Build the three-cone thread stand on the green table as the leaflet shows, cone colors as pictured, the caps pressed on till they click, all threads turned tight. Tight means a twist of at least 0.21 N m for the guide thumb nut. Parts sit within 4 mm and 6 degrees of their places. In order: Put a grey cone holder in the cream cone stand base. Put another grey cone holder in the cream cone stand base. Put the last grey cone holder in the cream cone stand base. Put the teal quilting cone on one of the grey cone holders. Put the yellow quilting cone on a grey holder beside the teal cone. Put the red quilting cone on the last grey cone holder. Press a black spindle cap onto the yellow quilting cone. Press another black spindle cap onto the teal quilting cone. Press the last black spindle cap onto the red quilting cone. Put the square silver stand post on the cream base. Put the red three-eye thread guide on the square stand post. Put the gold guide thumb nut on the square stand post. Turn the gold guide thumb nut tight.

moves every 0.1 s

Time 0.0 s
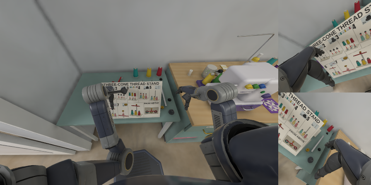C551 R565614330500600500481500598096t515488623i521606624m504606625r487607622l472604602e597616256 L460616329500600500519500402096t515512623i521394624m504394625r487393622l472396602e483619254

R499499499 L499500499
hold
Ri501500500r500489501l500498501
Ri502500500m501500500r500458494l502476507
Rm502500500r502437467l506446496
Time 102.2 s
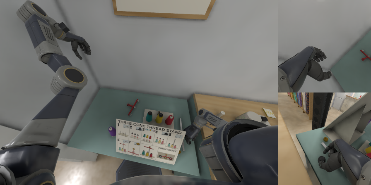C551 R600693290516593466410500457017t515524624i515569626m506544574r490540566l478539560e614596266 L415573382503600495462497408050t515485624i521421626m504421625r488420622l473418609e439556307

R499509499t499504500i500494500
R499508499t499504500i500494500
R500507499t500504500i501493500
R499504499t500504500i501493500
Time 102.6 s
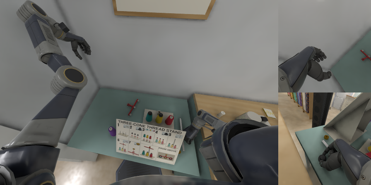C551 R600697290516593466410500457009t515529624i515561626m506544574r490540566l478539560e612598267 L415573382503600495462497408050t515485624i521421626m504421625r488420622l473418609e439556306

R499501499t500504500
Rt500504499i500495498
Rt501508498i501491497m500500498r500500497l501501498
R500500499t501512496i502488495m500500497
Rm500500497r500500497l501500497
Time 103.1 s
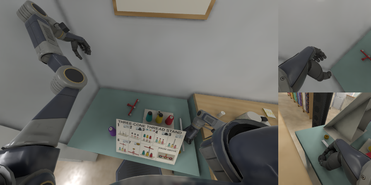C551 R600697290516593466410500457007t515529624i516559626m506544572r490540564l479539558e612599268 L415573382503600495462497408050t515485624i521421626m504421625r488420622l473418609e439556306

Rm500500497r500500497l501500497
Rm500500497r500500497
Rt501511497m500500497r500500497l500500498
Rm500500497r500500497l500500498
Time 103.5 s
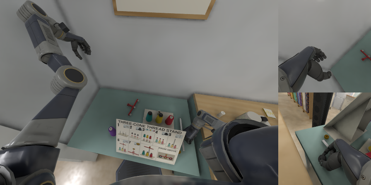C551 R600697290516593466410500457007t515529624i516558625m506544568r490540560l479539555e612599268 L415573382503600495462497408050t515485624i521421626m504421625r488420622l473418609e439556306

hold
Ri502490497m500500497r500501497l500501498
R500498499
R500489499m500500497l500501498
R498478500e510486496
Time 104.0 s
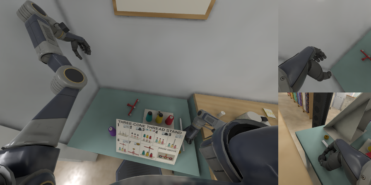C551 R600695290516593466410500457007t515530624i517559626m507544565r490541557l478541552e613598266 L415573382503600495462497408050t515485624i521421626m504421625r488420622l473418609e439556306

R492468507i501489496m500501498r500501499l500501499e511482499
R485463514e509483503
R478464522e506486510
R473466527r499502499e502489518
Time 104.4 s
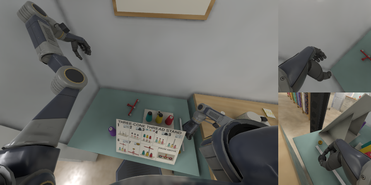C551 R594681296516593467410500457007t515530624i516559625m507545563r490542556l478541551e617590268 L415573382503600495461497408050t515485624i521421626m504421625r488420622l473418609e439556307

R472468529e499491522
R471469530e497492524
R471469529e495492526
R471469529e493491528
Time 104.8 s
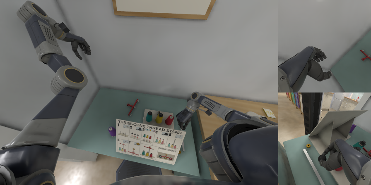C551 R581667309516593466410500456007t515530624i516559625m507545563r490543556l478542551e616586277 L415573382503600495462497408050t515485624i521421626m504421625r488420622l473418609e439556306

R471470530e491491529
R471472530e489492530
R472480528e486495530
R475491525e483499528
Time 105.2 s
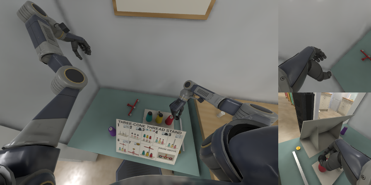C551 R568655323516593466410500456007t515530624i516559625m507545563r490543556l478542551e612582290 L415573382503600495462497408050t515485624i521421626m504421625r488420622l473418609e439556306

R485505514
R495515503
R500512499
hold
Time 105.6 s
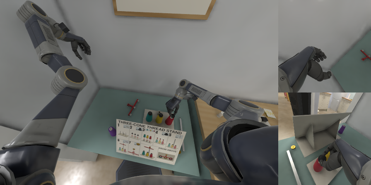C551 R564659327516593466410500457007t515530624i516559625m507545563r490543556l478542551e607585294 L415573382503600495462497408050t515485624i521421626m504421625r488420622l473418609e439556306

hold
hold
R499503499500500499500
R499506498500500498500
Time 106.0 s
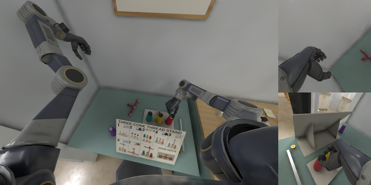C551 R564660327517593466410501457007t515530624i516559625m507545563r490543556l478542551e607585294 L415573382503600495462497408050t515485624i521421626m504421625r488420622l473418609e439556306

R499506498
R499505499
R500506499
R500506499
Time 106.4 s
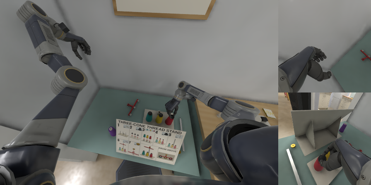C551 R564663327518592466410501457007t515530624i516559625m507545563r490543556l478542551e606586295 L415573382503600495462497408050t515485624i521421626m504421625r488420622l473418609e439556306

R499506499
R499506499
R500507499
R500508499
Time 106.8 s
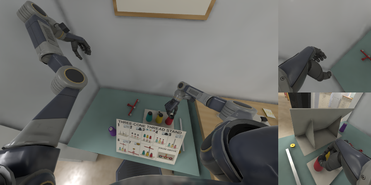C551 R564664327517592466410501457008t516528624i516557625m507545563r490543556l478542551e605588296 L416573382503600495462497408050t515485624i521421626m504421625r488420622l473418609e439557307

R501508499i501492497
Ri501491497
R502505499
R502501499
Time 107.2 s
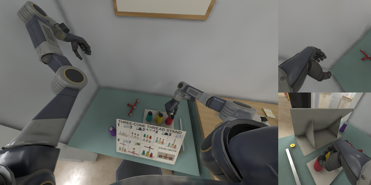C551 R564664327518592466410501456008t516528624i516558625m507545563r490543556l478542551e605588296 L415573382504600495462497408050t515485624i521421626m504421625r488420622l473418609e439556307

R501498499e501496501
R501496499
hold
Rt501510498i502488496
R499497499
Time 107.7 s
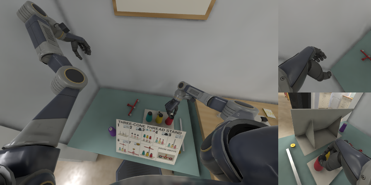C551 R564664326518592466410501457008t515529624i516559625m507545563r490543556l478542551e606587295 L415573382503600495462497408050t515485624i521421626m504421625r488420622l473418609e439557306

hold
R500499499
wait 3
Rt502509498i502489497
Rt501504499i501496499
R499497499t500499500i500501500
Rt500498500i500502500
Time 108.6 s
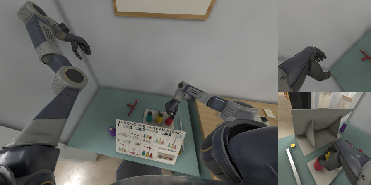C551 R564664327518592466410501457009t515529624i516560626m507545563r490543556l478542551e606587295 L415573382503600495462497408050t515485624i521421626m504421625r488420622l473418609e439557306

Rt500497500i499503500
Rt500496500i499504500
Rt500491500i499511500m500498503r500498504l500499503
Rt500494500i500510500m500499504r500499504
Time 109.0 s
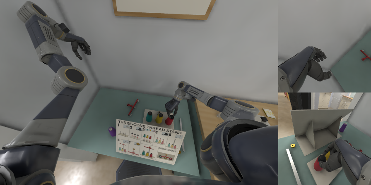C551 R564663327518592466410501457017t515523625i515566626m507545564r490542557l478541552e606586295 L415573382503600495462497408050t515485624i521421626m504421625r488420622l473418609e439557306

Ri500507500m500499507r500498507l501498506
Rm500500506r500500504
Rm500500506r500501503l500500503
Rr500500502l500500502
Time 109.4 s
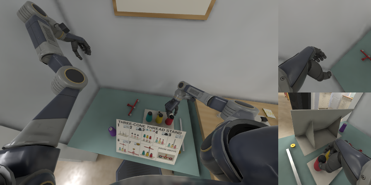C551 R564663327518592466410501457023t515520624i515573626m507544572r490542563l478539557e606586295 L415573382503600495462497408050t515485624i521421626m504421625r488420622l473418609e439557306

hold
Rm500500501
R500498499r500499501l501500501
R500491498
R500481498r500499501
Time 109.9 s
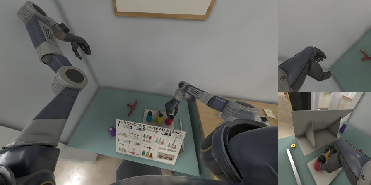C551 R564662326518592466410501457023t515520624i515573626m507544574r490540565l479539559e606586295 L415573382503600495462497408050t515485624i521421626m504421625r488420622l473418609e439557306

R500472499502503500500r500500501
R501466499505508501500e518485484
R510475499507512501500e520488476
R522492500509514501500e517497472
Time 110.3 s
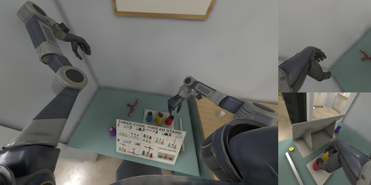C551 R566650327514595471406503467023t515520624i515573626m507544574r490540566l479539560e614580287 L415573382503600495462497408050t515485624i521421626m504421625r488420622l473418609e439557306

R531511502509513502500e512505472
R536526503508511502500e505512477
R538533504507511501500e500516481
R536535504507511501500e497518483
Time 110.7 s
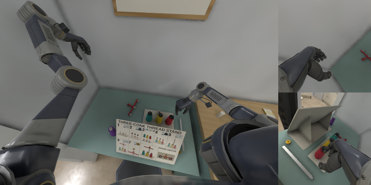C551 R581660330506598481401504486023t515520624i515573626m507544574r490540566l479539560e617585276 L415573382503600495462497408050t515485624i521421626m504421625r488420622l473418609e439557306

R530539502508512501500e496519485
R525543501509512501500e493521487
R518544500509512501500e489524489
R510545499508511500500e486525491
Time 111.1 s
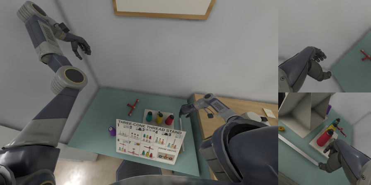C551 R592679331501600493400501505023t515520624i515573626m507544574r490540566l479539560e614595269 L415573382503600495462497408050t515485624i521421626m504421625r488420622l473418609e439557306

R504539498507509500500e487521494
R501528499505507500500
R500514499503504500500
R499504499
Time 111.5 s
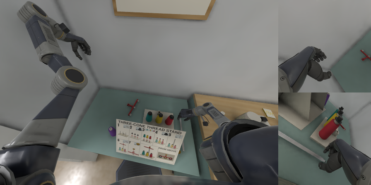C551 R594692331500600500401500516023t515520624i515573626m507544574r490540566l479539560e610602267 L415573382503600495462497408050t515485624i521421626m504421625r488420622l473418609e439557306

hold
hold
R498503499t500503500i500496500
R498508499t500506500i500494500
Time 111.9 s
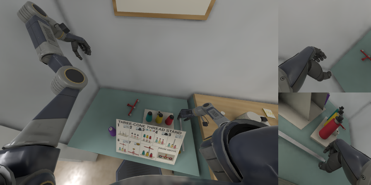C551 R594693332500600500401500516022t515520624i515572626m507544574r490540566l479539560e609602267 L415573382503600495462497408050t515485624i521421626m504421625r488420622l473418609e439557306

R498509500i500493500
R499509500t500505500i500493500
R499508499t500504500i500493500
R499507499t500505500i500493500
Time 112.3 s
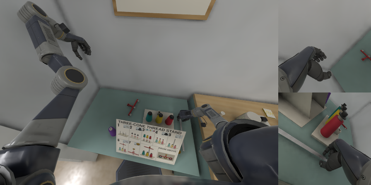C551 R594698332500600500401500516011t515527625i515563626m507544574r490540566l479539560e607604269 L415573382503600495462497408050t515485624i521421626m504421625r488420622l473418609e439557306

R499504499t500505500i501493500
Rt500505500i501493500
Rt500505500i501492499
Rt500502499i501495498
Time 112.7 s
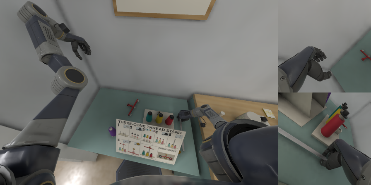C551 R593699332500600500401500516004t515531625i516557627m507544574r490540566l479539560e607605270 L415573382503600495462497408050t515485624i521421626m504421625r488420622l473418609e439557307

Rt501507498i502491497m500500499r500500499l500500499
Rt501511496i502488495m500500497r500500497l500500497
Ri502489496l501500497
Rt501511497i502488496m500500497r500500497
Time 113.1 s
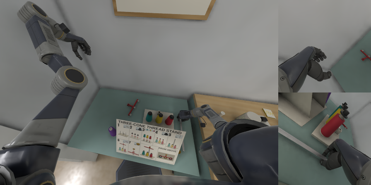C551 R593699332500600500401500516003t515532624i516556626m507544571r490540563l479539557e606605270 L415573382503600495462497408050t515485624i521421626m504421625r488420622l473418609e439557306

Rm500500497r500500497l501501498
R500500498m500500497l500500498
Rm500500497r500500497l500500498
Rm500500497l500500498
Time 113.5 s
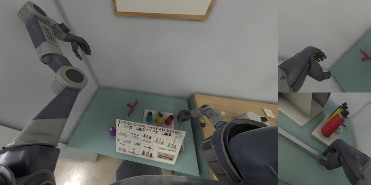C551 R593699332500600500401500516003t515532624i516556626m507544568r490540560l479540555e606605270 L415573382503600495462497408050t515485624i521421626m504421625r488420622l473418609e439557306

R500499498m500500497r500501497l500501498
R500492498
R500483499m500501497r500501498l500501498
R499470499e514487489
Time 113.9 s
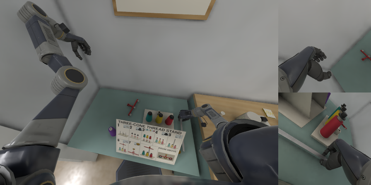C551 R593695332500600500401500516003t516532624i517556626m507544564r490541557l478541552e608604268 L415573382503600495462497408050t515485624i521421626m504421625r488420622l473418609e439557306

R499460499e517482486
R499454499r500501499l500501499e517481486
R499453499e515480488
R499454499e513481490
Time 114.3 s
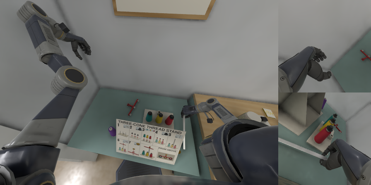C551 R593676332500600500401500516004t515532624i517556626m507545563r490542556l478542551e616595261 L415573382503600495462497408050t515485624i521421626m504421625r488420622l473418609e439556306

R500456499r499501499e511481492
R499459499e510482494
R499461499e509483496
R499465499e507485497
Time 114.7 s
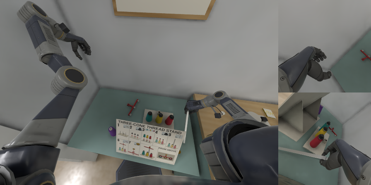C551 R593658332500600500401500516004t515532624i517556626m507545563r489543556l478542551e621587257 L415573382503600495462497408050t515485624i521421626m504421625r488420622l473418609e439556306

R499469499e506486499
R499473499
R499477499
R499482499
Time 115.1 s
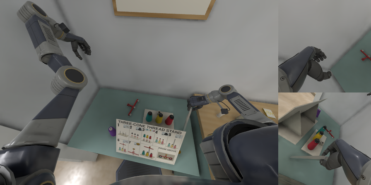C551 R593646332500600500401500516004t515532624i517556626m507545563r489543556l478542551e623582256 L415573382503600495462497408050t515485624i521421626m504421625r488420622l473418609e439556306

R500486499
R500491499
R499495499
hold
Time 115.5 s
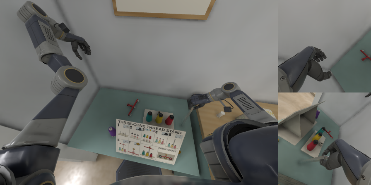C551 R594642332500600500401500516004t515532624i517556626m507545563r489543556l478542551e623580256 L415573382503600495462497408050t515485624i521421626m504421625r488420622l473418609e439556306

hold
hold
hold
hold
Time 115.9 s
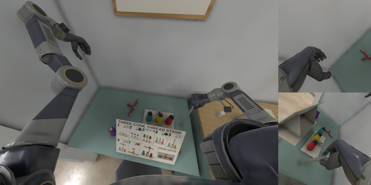C551 R593642332500600500401500516004t515532624i517556626m507545563r489543556l478542551e623580256 L415573382503600495462497408050t515485624i521421626m504421625r488420622l473418609e439556306

R499498498
hold
hold
R499498499
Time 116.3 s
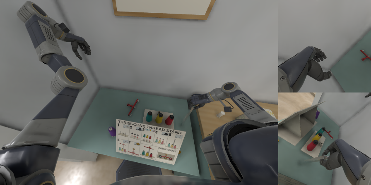C551 R593642332500600500401500516004t515532624i517556626m507545563r489543556l478542551e623580256 L415573382503600495462497408050t515485624i521421626m504421625r488420622l473418609e439556306

hold
R499497500
R498496501
R498495501
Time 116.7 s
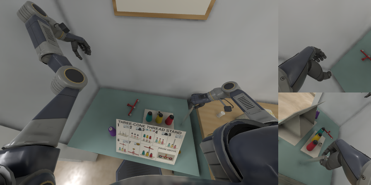C551 R593641332500600500401500516004t515532624i517556626m507545563r489543556l478542551e623580256 L415573382503600495462497408050t515485624i521421626m504421625r488420622l473418609e439556306

R497492503
R495489505
R491485509500501500500e502491511
R487480512t502511497i501489496e502489514
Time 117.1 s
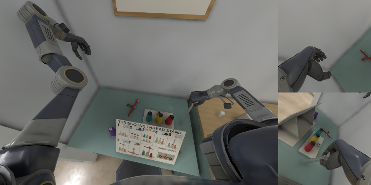C551 R591637335500600500401500516004t515532624i517556626m507545563r489543556l478542551e624577259 L415573382503600495462497408050t515485624i521421626m504421625r488420622l473418609e439556306

R480478515500501500500e501490517
R472478516500502500500e500491520
R465483514500502500500e499493520
R459488512500502500500e497497521
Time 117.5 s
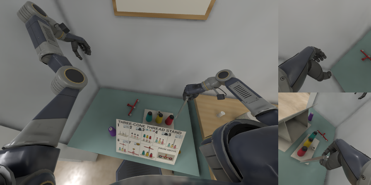C551 R579628342500600500402500518004t516532624i516556626m507545563r489543556l478542551e624573266 L415573382503600495462497408050t515485624i521421626m504421625r488420622l473418609e439557306

R456493509e496498521
R455496507501502500500e495498521
R456497505e494499521
R458497505500501500500e493500523
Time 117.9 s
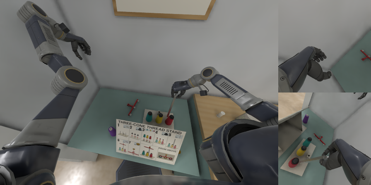C551 R560626346500600500402500521004t516532624i516556626m507545563r489543556l478542551e622573275 L415573382503600495462497408050t515485624i521421626m504421625r488420622l473418609e439557306

R464498504500501500500e492499523
R471498503e494498517
R480499502501501500500
R487499500
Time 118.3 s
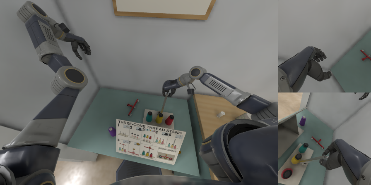C551 R547626347501600500402501522004t516532624i516556626m507545563r489543556l478542551e619572283 L415573382503600495462497408050t515485624i521421626m504421625r488420622l473418609e439557306

R492498499
R495498500
R496499500
hold
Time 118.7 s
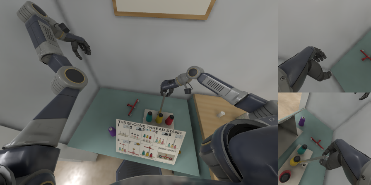C551 R544626348500600500403500522004t516532624i516556626m507545563r489543556l478542551e618572284 L415573382503600495462497408050t515485624i521421626m504421625r488420622l473418609e439557306

hold
hold
hold
hold
